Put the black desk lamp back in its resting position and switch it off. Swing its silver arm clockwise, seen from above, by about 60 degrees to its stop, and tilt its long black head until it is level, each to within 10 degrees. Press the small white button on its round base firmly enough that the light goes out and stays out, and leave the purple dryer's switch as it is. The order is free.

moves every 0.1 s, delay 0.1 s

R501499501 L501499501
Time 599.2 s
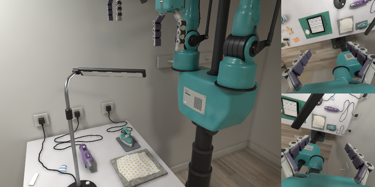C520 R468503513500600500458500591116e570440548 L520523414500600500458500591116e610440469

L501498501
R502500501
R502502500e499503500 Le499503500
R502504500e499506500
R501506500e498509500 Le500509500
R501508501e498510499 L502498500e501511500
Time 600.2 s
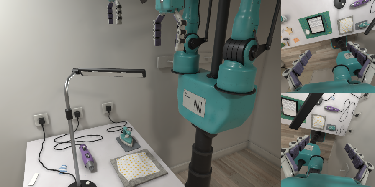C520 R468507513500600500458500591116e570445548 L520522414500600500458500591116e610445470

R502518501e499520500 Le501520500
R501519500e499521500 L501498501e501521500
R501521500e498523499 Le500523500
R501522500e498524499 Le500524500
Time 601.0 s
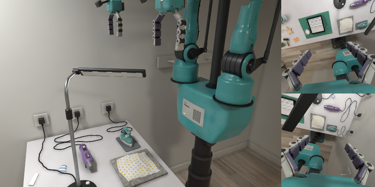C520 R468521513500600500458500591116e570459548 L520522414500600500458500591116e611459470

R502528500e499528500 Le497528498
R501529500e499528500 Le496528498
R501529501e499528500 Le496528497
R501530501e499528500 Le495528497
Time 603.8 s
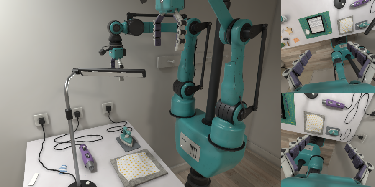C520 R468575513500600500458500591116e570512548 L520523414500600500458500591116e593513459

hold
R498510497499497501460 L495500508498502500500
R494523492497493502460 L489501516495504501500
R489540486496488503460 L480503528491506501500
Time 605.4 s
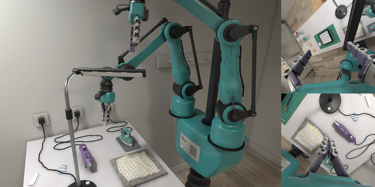C520 R451630487494597477415507553000e539518535 L491527453492591460486539591116e589514467

R482552458493482505500 L467511541487510501500
R482550456493482505500 L466514538487510501500
R482549455493482504500 L466516536487510501500
R482548453493482504500 L464519534487510501500
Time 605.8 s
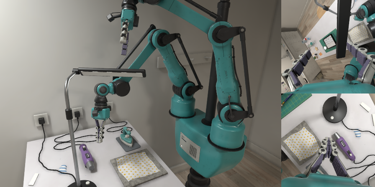C520 R445648473495595468406506534000e523527527 L480531466486584447495552585116e582516472

R482547452493482504500 L464522531487510501500
R482546451493482505500 L463525528487510502500
R482543452493482505500 L464527524488509502500
R485536459494485504500 L470524519490508501500
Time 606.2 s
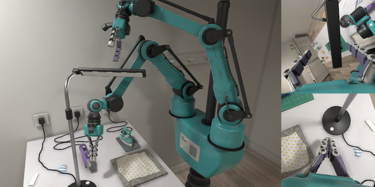C520 R439664458498592460401504513000e509541518 L467538476479575437504565576116e575518478

R489527468495488503500 L478519513492506501500
R494515481 L487511507495504501500
R498506490
hold
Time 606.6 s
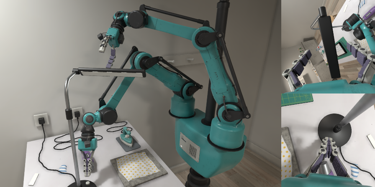C520 R435674446501589455400501498000e501553511 L458546481474568431509572568116e571521481

hold
hold
hold
hold
R502497499 L503498499
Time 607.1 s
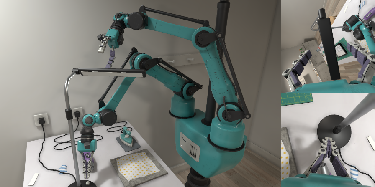C520 R434675446501589455400500498000e501554511 L457546482473567431509573568116e571521481

L504497499
R502497499
hold
hold
hold
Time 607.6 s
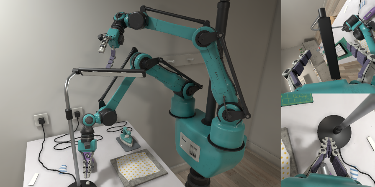C520 R435675445501589455400500498000e501553511 L458546481473567431509573568116e571520481

R500504499500499500500
R500510498500498501500
R500514498
R500514498
R501510498
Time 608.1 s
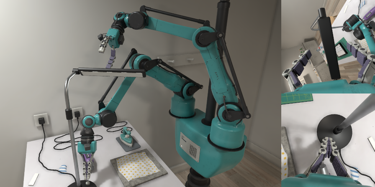C520 R434677445502589455400500496000e500555510 L458546481473567431509573568116e571520481

R501507499
R501505499
R501504499
R501503499
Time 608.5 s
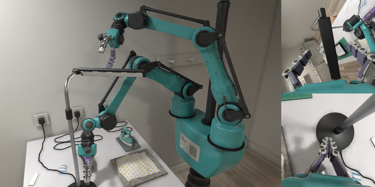C520 R434681445501589454400500496000e499558509 L458546481473567431509573568116e571520481

R501503499
R501503499
hold
hold
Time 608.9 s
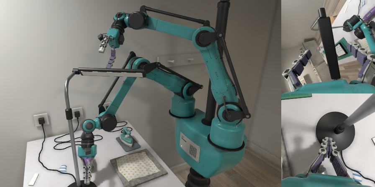C520 R434682445501589454400499496000e498559509 L458546482473567431509573568116e571520481

hold
R501503498
R501505498
R501507498
hold
R501508498
